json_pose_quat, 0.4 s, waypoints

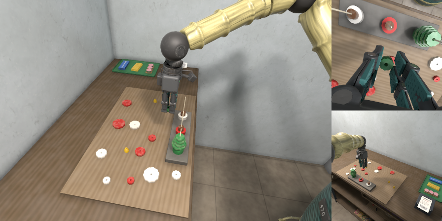R 722 -141 175, 1 0 -100, -26 97 0, 24. Camera 519 374 607, 30 -71 -64, -90 -43 5
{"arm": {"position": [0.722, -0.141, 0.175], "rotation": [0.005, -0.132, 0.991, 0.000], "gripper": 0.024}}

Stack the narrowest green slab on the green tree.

{"arm": {"position": [0.643, -0.074, 0.185], "rotation": [0.000, -0.140, 0.990, 0.000], "gripper": 0.015}}
